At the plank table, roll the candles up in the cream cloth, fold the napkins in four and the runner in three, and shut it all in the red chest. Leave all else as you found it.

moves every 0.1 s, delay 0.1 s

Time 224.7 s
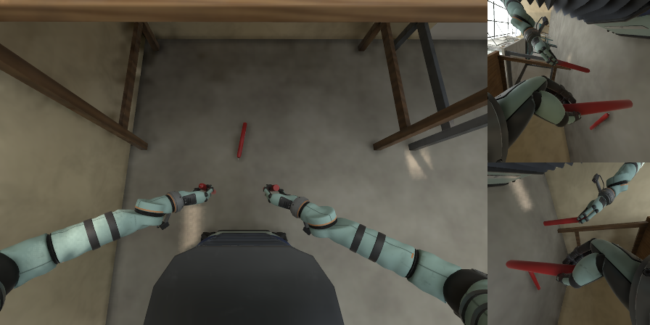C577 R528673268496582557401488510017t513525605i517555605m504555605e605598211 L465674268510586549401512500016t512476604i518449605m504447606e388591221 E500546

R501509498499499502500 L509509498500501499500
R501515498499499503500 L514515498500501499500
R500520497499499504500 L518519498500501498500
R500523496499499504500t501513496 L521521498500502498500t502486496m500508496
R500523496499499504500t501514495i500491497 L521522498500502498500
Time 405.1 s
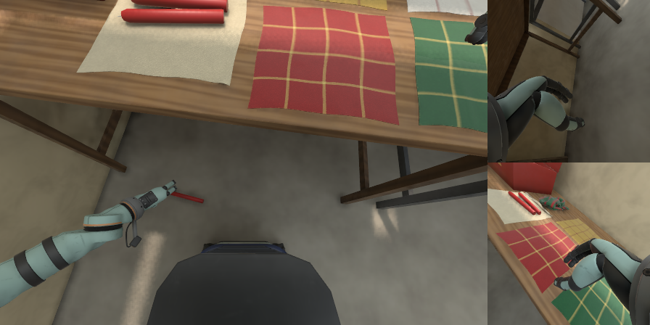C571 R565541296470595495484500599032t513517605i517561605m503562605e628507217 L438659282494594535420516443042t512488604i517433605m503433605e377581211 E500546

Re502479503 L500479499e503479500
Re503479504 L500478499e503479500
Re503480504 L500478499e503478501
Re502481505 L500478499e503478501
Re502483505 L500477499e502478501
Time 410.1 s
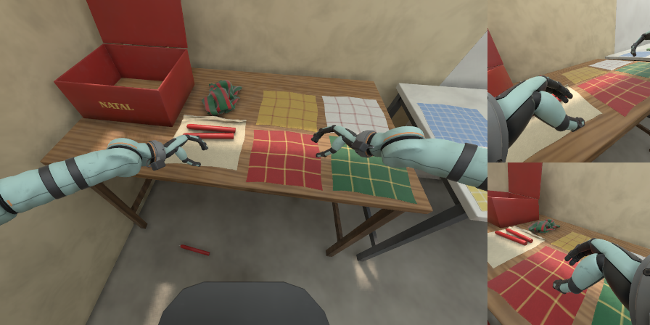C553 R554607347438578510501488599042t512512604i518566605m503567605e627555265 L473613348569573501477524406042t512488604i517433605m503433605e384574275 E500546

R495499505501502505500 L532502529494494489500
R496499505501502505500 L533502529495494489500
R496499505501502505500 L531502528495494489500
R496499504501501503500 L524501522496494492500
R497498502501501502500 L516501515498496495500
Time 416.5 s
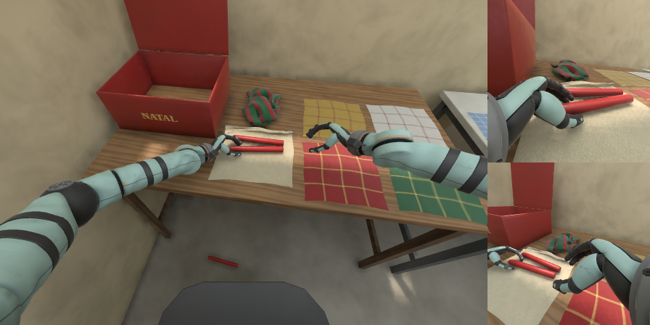C553 R552607351431571514506487599042t512512604i518566605m503567605e626561266 L496635370583556508498516401028t513481604i517441605m503441605e415587292 E500546

Lt500496500i500505500m500505500
Li500505500m500505500
Lt499496500i500505500m500505500
Lt499501500i501500500m500505500
Lt500498500i500502500m500501500
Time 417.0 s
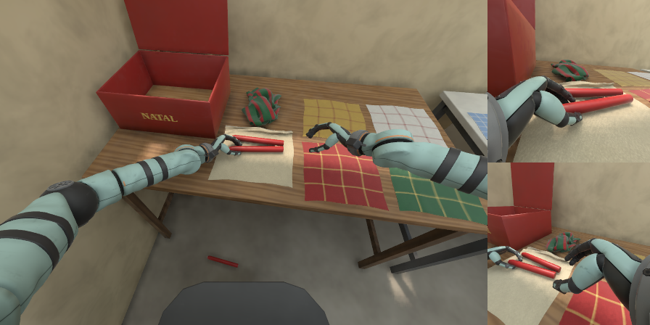C553 R552607351431571514506487599042t512512604i518566605m503567605e626561266 L496635370583556508498516401020t513479605i518446606m503447606e415587292 E500546

Lt501492498i500505498m500501499
Lt501487497i500508498m500502499
hold
Lm500504499
Li499508497
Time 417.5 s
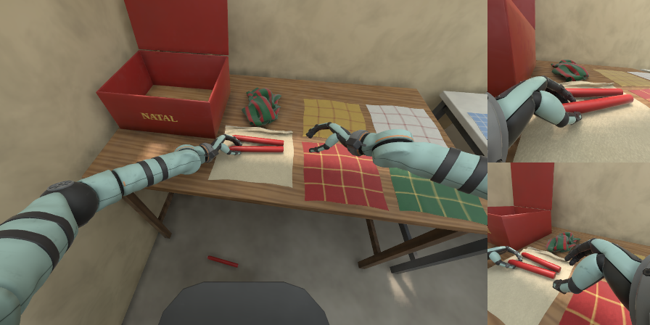C553 R552607351431571514506487599042t512512604i518566605m503567605e626561266 L496635370583556508498516401018t513478604i518447606m503447605e415587292 E500546

Lt501489497m500504498
hold
hold
hold
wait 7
L502495497501500502500
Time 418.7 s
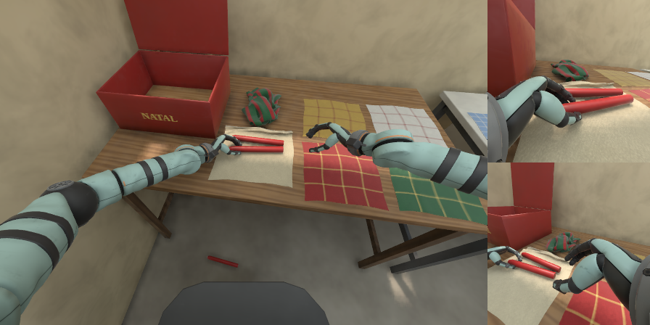C553 R552607351431571514506487599042t512512604i518566605m503567605e626561266 L496635370583556508498516401017t513478604i518447605m503448605e415587292 E500546

L502492497501501504500
L502489497500501505500
L502486498500500507500e507517489
L501484499500499509500e508513492
L502482499500499511500e507504499
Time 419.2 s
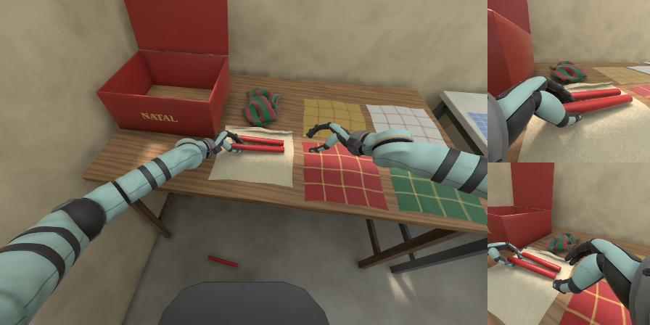C553 R552607351431571514506487599042t512512604i518566605m503567605e626561266 L497630369575565507496516401017t513478604i518447605m503448605e417596286 E500546

L505479499501500513500
L508477499501500515500
L510475499500500516500t501487497
L511475499500500516500t501486497i500509498
L513476499500500516500t501484495i500510497m501504498
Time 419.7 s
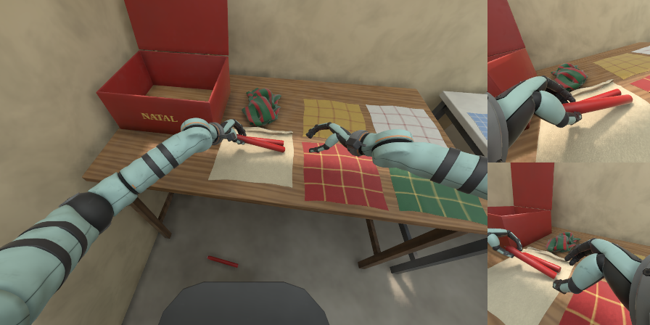C553 R552607351431571514506487599042t512512604i518566605m503567605e626561266 L501618369554584508492515401017t513478604i518447605m503448605e422592291 E500546

L514477499500500517500t501485496
L515478499500500517500
L516478499500500517500
L518480498500500517500
L519481498500500517500
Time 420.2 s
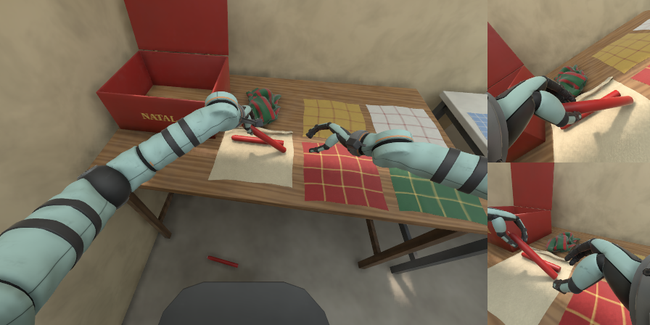C553 R551607351431571514506487599042t512512604i518566605m503567605e625561266 L510608369524597509488512401017t513477604i518447605m504447605e435581300 E500546

L520483498500500517500
L521483499501500517500
L522485498501500517500
L519486498500500516500t502485496
L507487497500501513500
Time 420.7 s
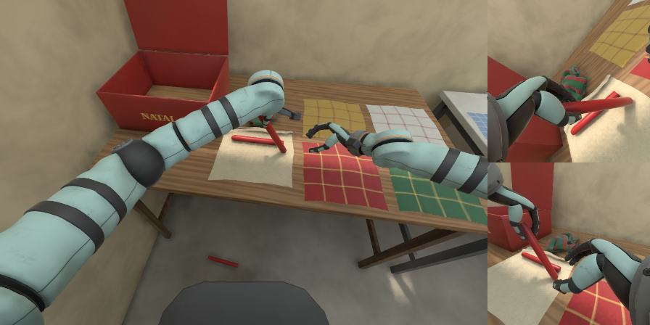C553 R551607351431571514506487599042t512512604i518566605m503567605e625561266 L520600369492599509484507401017t513477604i518447605m504447605e456569304 E500546

L493489496500501510500
L484488495499501510500
L480486494498502511500
L480487493498502512500e495491504
L477488493498502512500
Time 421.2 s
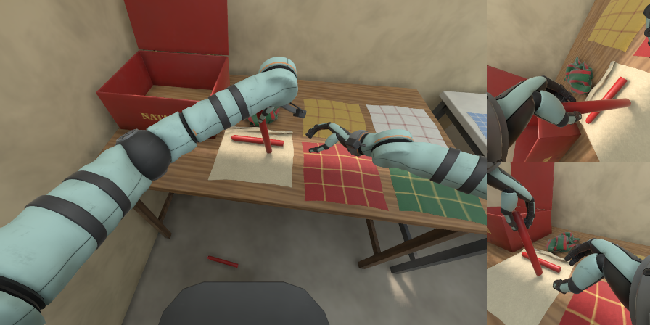C553 R551607351431571514506487599042t512512604i518566605m503567605e625561266 L512594367471595507480502402017t513477604i518447605m504448605e455565306 E500546

L471490490499502510500
L464492488501503507500
L461495487501503506500t503485496
L461496486500503506500
L461496486500503506500
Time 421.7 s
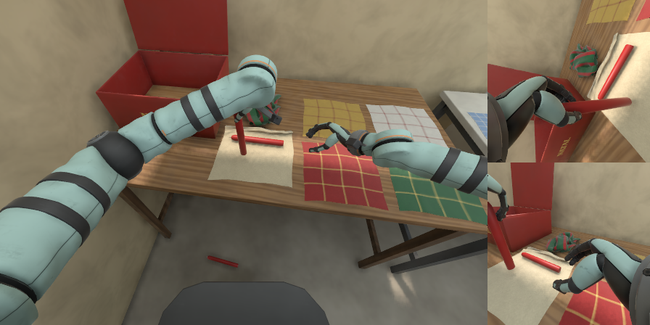C553 R551607351431571514506487599042t512512604i518566605m503567605e626561266 L493590361458590511474500403017t514477604i518447605m504448605e439569306 E500546

L461496486501503506500
L462497486501503506500
L461497486500503506500
L461496486500503506500
L463496487501502506500e467498490
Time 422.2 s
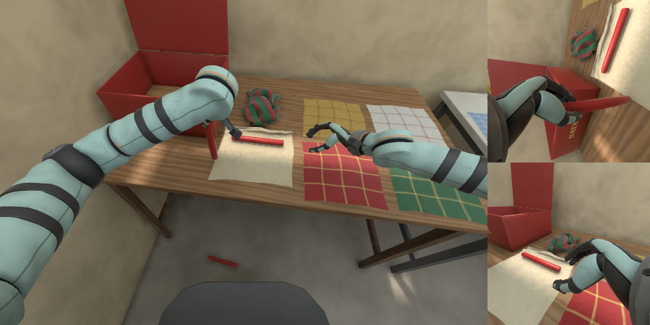C553 R551607351431571514506487599042t512512604i518566605m503567605e625561266 L472589354449585516468499405017t514477604i518447605m504448605e420572301 E500546

L470497490501502505500
L479498493500501503500
L489499495
hold
hold
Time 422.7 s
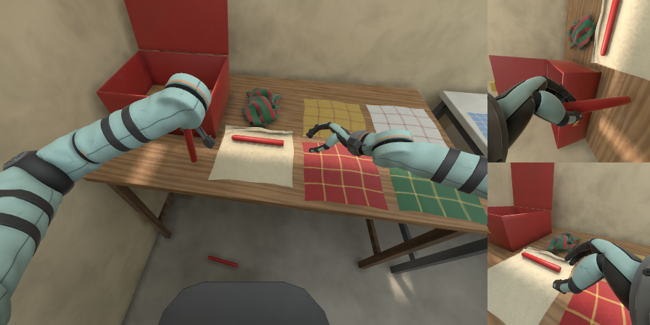C553 R552607351431571514506487599042t512512604i518566605m503567605e626561266 L463588352446582518466498406017t514477604i518447605m504448605e411571298 E500546

L500498499
hold
hold
hold
L499499499
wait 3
R493503506501501502500
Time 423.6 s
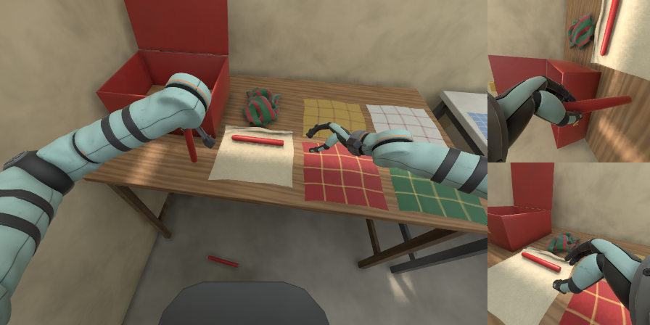C553 R552607351431571514506487599042t512512604i518566605m503567605e626561266 L463589352446582518466498406017t514477604i518447605m504448605e411571298 E500546

R487509514501502504500
R483513521501502505500 Lt501485495m500504499
R480515525501502505500
R479515526502503505500
R479515526502503506500
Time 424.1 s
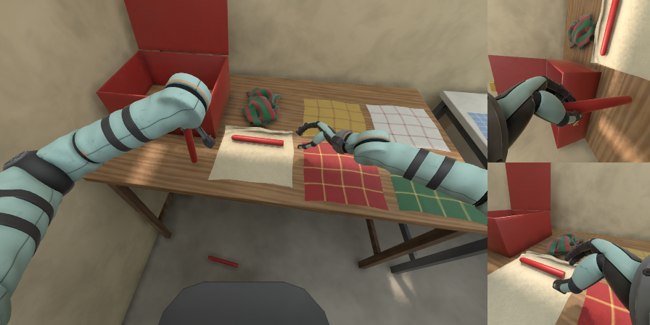C553 R543613362426565517510486598042t512512604i518566605m503567605e616574275 L463589352446582518466498406017t514477604i519447605m504448605e411571298 E500546

R479516525502503506500
R479517525502503506500
R482521522502503505500
R485525517501502503500
R490522510
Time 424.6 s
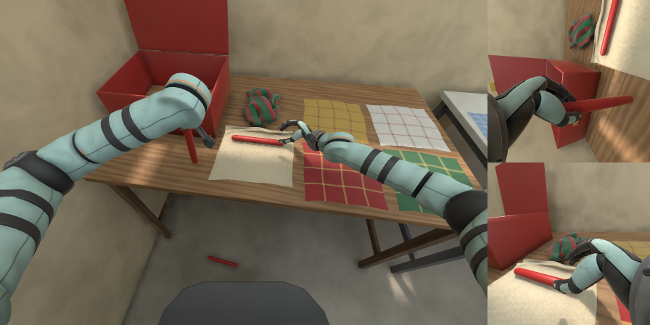C553 R533625376420556522516485598042t512512604i518566605m503567605e600583285 L463589352446582518466498406017t514477604i519447605m504448605e411571298 E500546

R495516504501501500500
R498508501
hold
hold
R500498498
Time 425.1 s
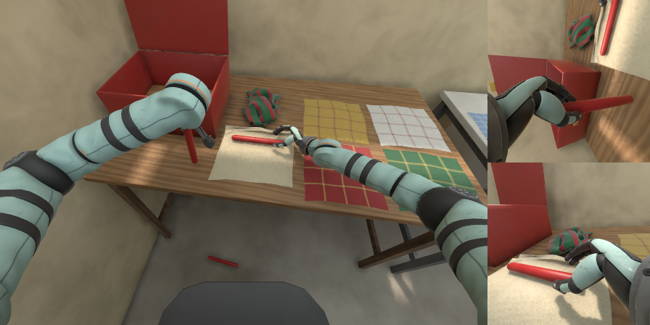C553 R531631378420556523516484597042t512512604i518566605m503567605e596585286 L463589352446582518466498406017t514477604i519447605m504448605e411571298 E500546

hold
R500500499
R500502499500501500500
R500503498
R500504498
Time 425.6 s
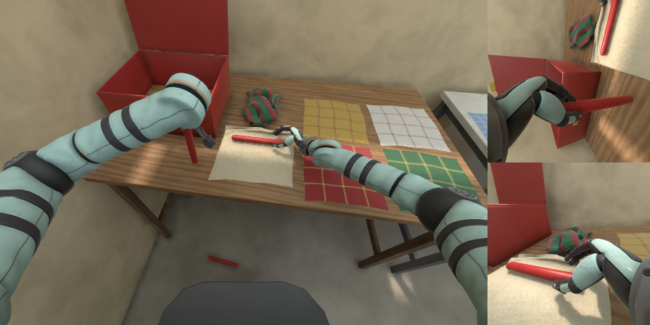C553 R531632378420556523517484597042t512512604i518566605m503567605e596587285 L463589352446582518466498406017t514477604i519447605m504448605e411571298 E500546

R499504498
R499502498
R500501499
R500500499 Lt500485496
hold
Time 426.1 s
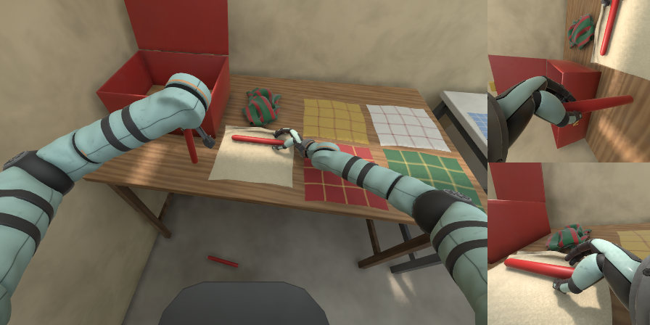C553 R531634378420556523517484597042t512512604i518566605m503567605e595587286 L463589352446582518466498406017t514477604i519447605m504448605e411571298 E500546

hold
Rt500502500i500499500m500499500
Rt500506500i500495500m500495500
hold
Ri500495500m500495500
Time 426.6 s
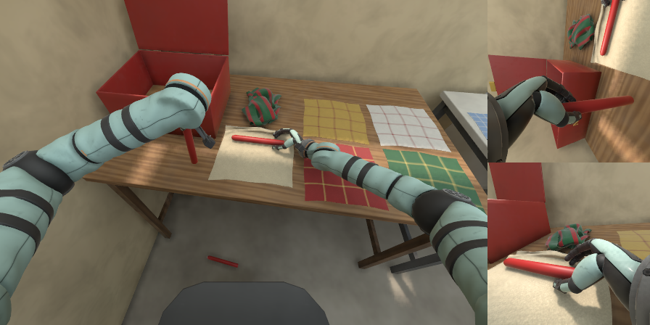C553 R531635378420556523517484597036t512515604i517564605m503564605e595587286 L463589352446582518466498406017t513477604i519447605m504447605e411571298 E500546

Rt500504500i500496500m500496500
Ri500496500m500496500
Rt500503500i500496500m500496500
Rt500504500i500496500m500496500
Ri500496500m500496500
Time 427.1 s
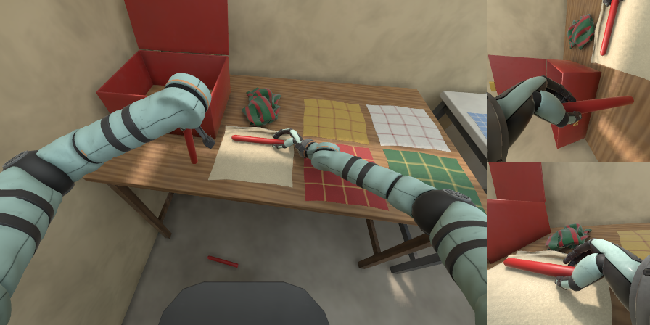C553 R531635378420556523517484597025t513520604i517558605m503558605e595587286 L463589352446582518466498406017t513477604i519447605m504447605e411571298 E500546

Rt500504500i500496500m500496500
Rt500504500i500496500m500496500
Rt501500500i501500500m500500501
Rt501506498i500497499m500499499
Rt501513496i500493497m500497498
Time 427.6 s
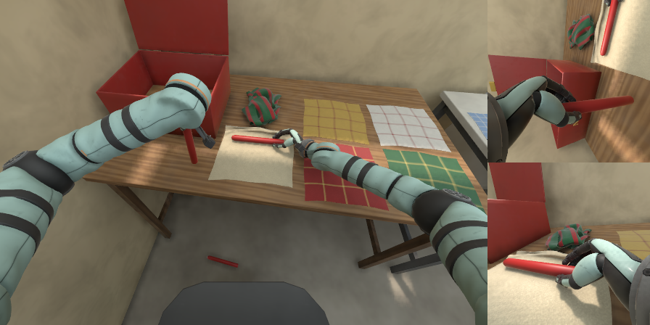C553 R531635378420556523517484597020t513522605i518555605m503555606e595587286 L463589352446582518466498406017t513477604i519447605m504447605e411571298 E500546

Rt501519494i499489496m500494497
Rt501517495
Ri499489497
Rt502516495
hold
hold
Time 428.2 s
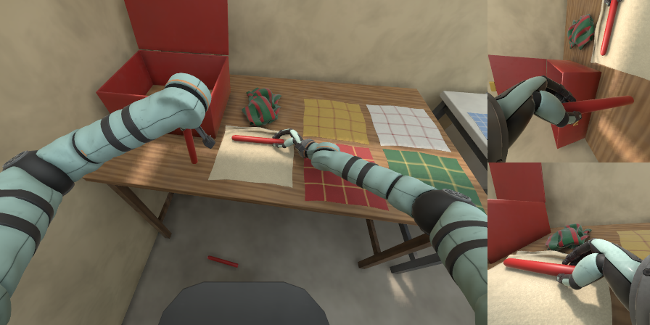C553 R531635378420556523517484597017t512524604i517554605m503554605e595587286 L463589352446582518466498406017t513477604i519447605m504447605e411571298 E500546

hold
Lt502485495i499511496
hold
hold
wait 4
R499495498499500498500
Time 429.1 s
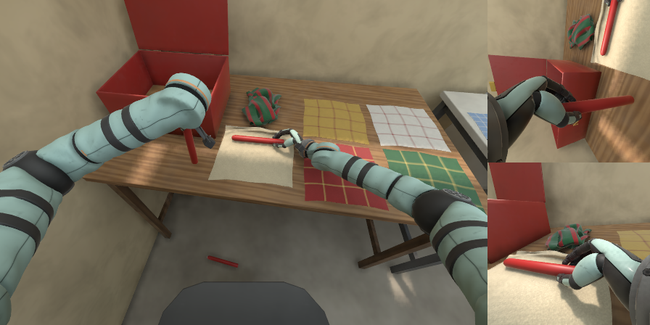C553 R531635378420556523517484597017t512524604i517554605m503554605e595587286 L463589352446582518466498406017t514477604i518447605m504447605e411571298 E500546

R499492499499500496500
R498490499499500495500
R497487498499500493500t501511497i500493498m501496499
R496483499499500491500
R495481499498500489500t501512497i500492498
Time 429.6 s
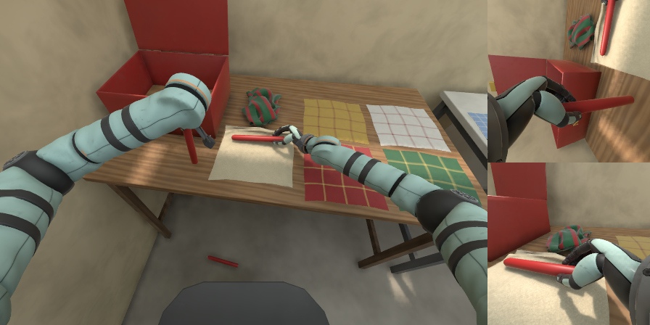C553 R530630378428565522516484598017t512524604i518554605m504555605e597586285 L463589352446582518466498406017t514477604i518447605m504447605e411571298 E500546

R493478499498500487500
R491476500498500485500m500495498
R489475501498500484500t502514496i499491497
R488476501497499484500t502516495i499490497m500494498e491476519
R486476501497499484500t502517495e487474521
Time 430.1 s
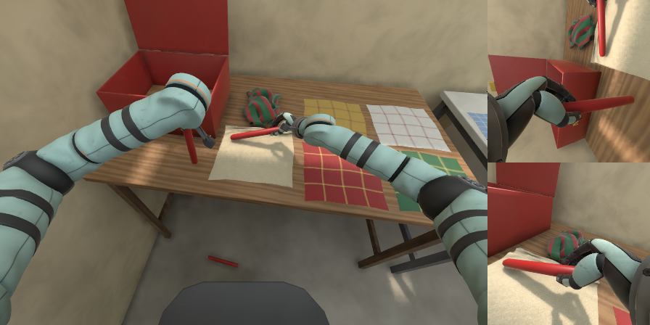C553 R526618379449584518511485598017t512524604i518553605m504554605e595577292 L463589352446582518466498406017t514477604i518447605m504447605e411571298 E500546

R485476501497500483500
R484477501497500483500
R483478501497500483500
R483480501497500484500
R484483501498500486500
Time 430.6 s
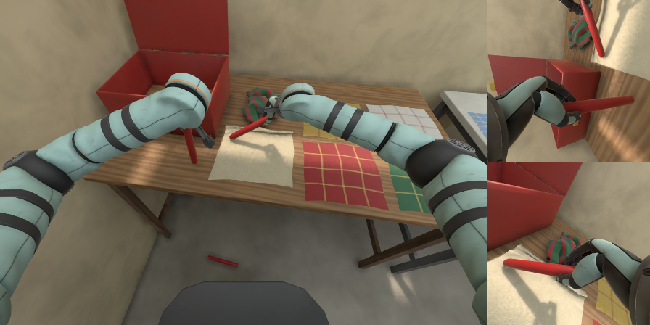C553 R518607380478597513507488599017t512524604i518553605m504554605e583566302 L463589351446582518466498406017t514477604i518447605m504447605e411571298 E500546

R491486498498500488500
R499488495498501490500
R503487493498501491500t502511497i500493497m500496498
R504486491497501490500
R504485491497501488500 Lt503485496m500505498
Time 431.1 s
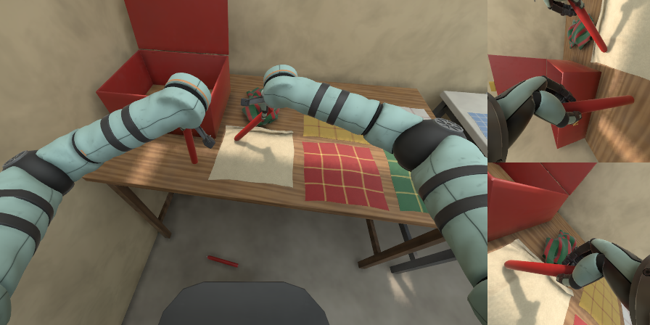C553 R518601378498600509506491599017t513524604i518553605m504554605e577559305 L463588351446582518466498406017t514477604i518447605m504447605e411571298 E500546

R504485491497501488500t502513496i499492497m500495498
R506486489497501489500t502515495i499491497
R509487486497500489500t502517495i499490497
R514489482498497489500
R517490478500495489500
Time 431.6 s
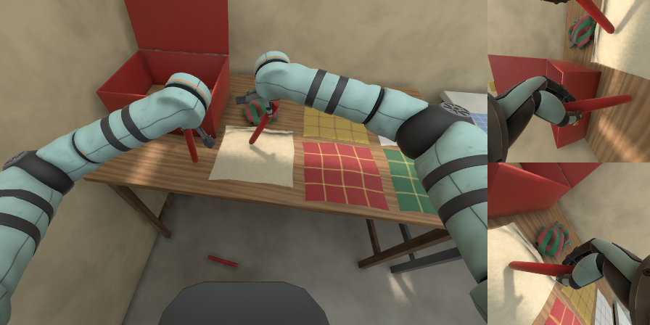C553 R523594371520598505503495600017t513524604i517553605m503554604e578553306 L463589351446582518466498406017t515477604i518447605m504448605e412571298 E500546

R520492475500495489500i500489497e519490495
R521493474499495489500 Lt500485496
R521493473499494490500
R521493473499494490500
R522493473499495489500
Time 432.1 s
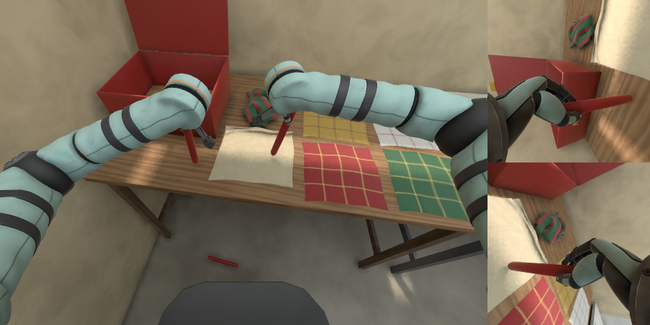C553 R535591357538592508491495599017t513524604i518553605m503554605e590548302 L463589352446582518466498406017t514477604i518447605m504448605e411571298 E500546

R522493473499495489500
R521493473499495490500
R521493473499495490500
R517494479499496492500
R511496486499498494500
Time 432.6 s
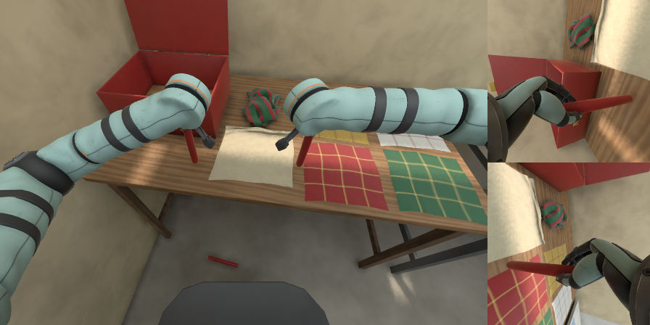C553 R546588344553584512481498598017t513524604i518553605m503554605e599543297 L463589352446582518466498406017t514477604i518447605m504448605e411571298 E500546

R505497492
Rt501514496i499491497
Rt501511497i499493498m500496499
hold
B499500500
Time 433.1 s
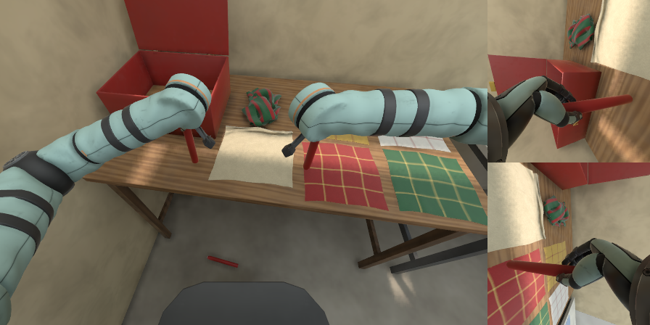C553 R548588343556582512480499598017t513524604i518553605m503554605e600542296 L463589352446582518466498406017t514477604i518447605m504448605e411571298 E500546

B492500497
B479500491
B465500485
B454500480
B446500476
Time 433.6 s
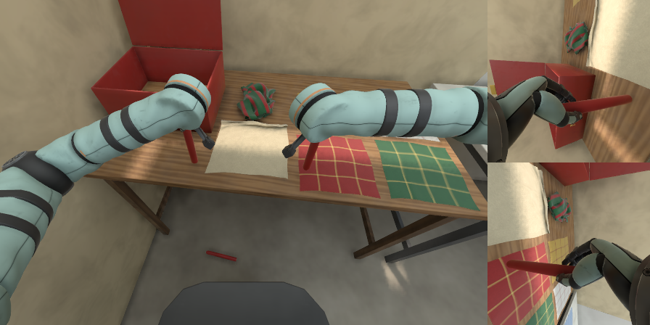C554 R548588341556582512480499598017t513524604i518553605m503554605e600542294 L463589350446582518466498406017t514477604i518447605m504448605e411571296 E500546

B443500475
B444500476
B449500478
B459500482
B471499487
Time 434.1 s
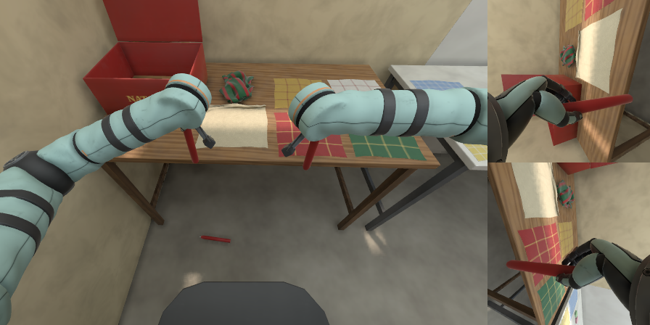C553 R548587343556582512480499598017t513524604i518553605m503554605e600543298 L463588353445582518466498406017t514477604i518447605m504448605e411572300 E500546

B486499494
hold
hold
hold
hold
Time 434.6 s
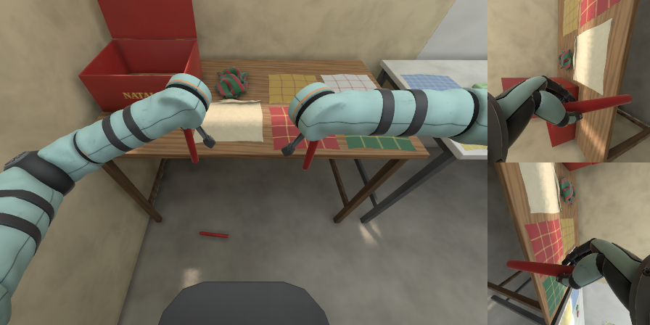C553 R548588343556582511480500598017t513524604i518553605m503554605e600542295 L463589352446582517466497406017t514477604i518447605m504448605e411571297 E500546

hold
hold
hold
hold
hold
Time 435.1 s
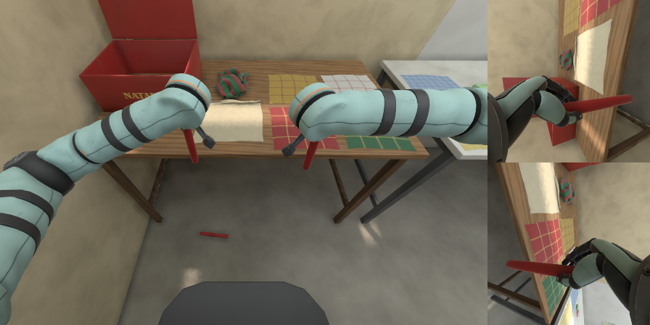C553 R548588343556582512480499598017t513524604i518553605m503554605e600542297 L463589352446582518466498406017t514477604i518447605m504448605e411571298 E500546

R499511497500497500500 L499510495500502500500
R497524494500494501500 L499523491500505499500
R496533493500492502500 L498533489500507498500
R496540494500491502500 L497539489500508499500
R496543494500490502500t501513496i499491497 L497542489500508499500
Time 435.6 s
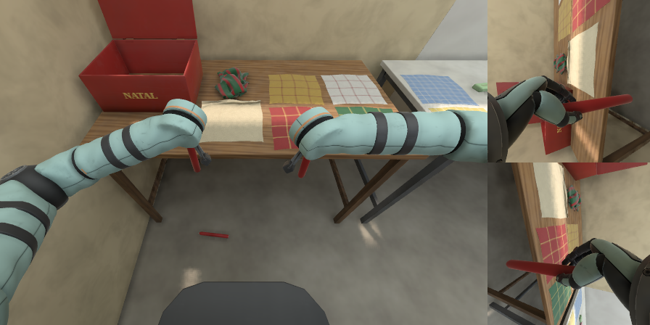C553 R546603341552583518469499595017t513524604i518553605m503554605e602553295 L462603348449583523457498410017t514477604i518447605m504448605e406579292 E500546

R496543493500490502500t501515495i499490496m501495498 L498542488500508498500
R497543493500490502500t501517494i499489496m501494498 L498542488500509498500
R497543493501490502500e503521492 L497541488500509498500e487509483
R496543493501490502500e502519493 L497541488500508498500t500485495i499510497e488508485
R496543493500490502500e501520493 L497542488500508498500e491509485
